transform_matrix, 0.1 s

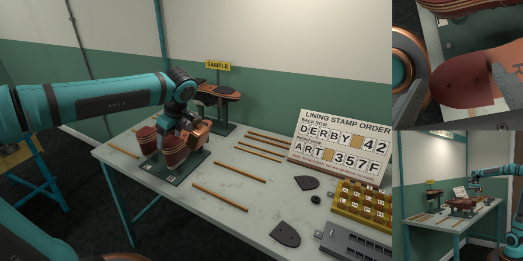R 448 -144 178, 8 33 -94, 97 -26 -1, 83. Camera -123 -499 611, 78 34 -52, 36 -93 -7
matrix: 0.244 0.966 0.079 0.448 0.909 -0.257 0.328 -0.144 0.337 -0.008 -0.941 0.178; gripper: 0.083

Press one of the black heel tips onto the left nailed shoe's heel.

matrix: 0.245 0.966 0.078 0.448 0.909 -0.257 0.328 -0.147 0.337 -0.009 -0.941 0.199; gripper: 0.087
